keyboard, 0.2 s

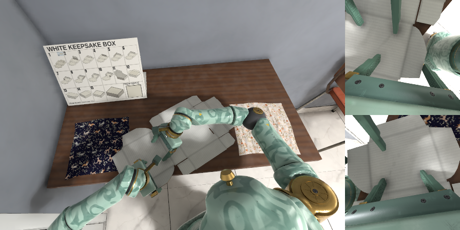R -76 746 252, -49 82 -31, -53 0 85, 89. L -102 723 132, 16 96 23, 52 12 -84, 110. Base. Camera 764, -2 87 50, 100 2 0

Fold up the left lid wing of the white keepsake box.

L> a2 r5 w4
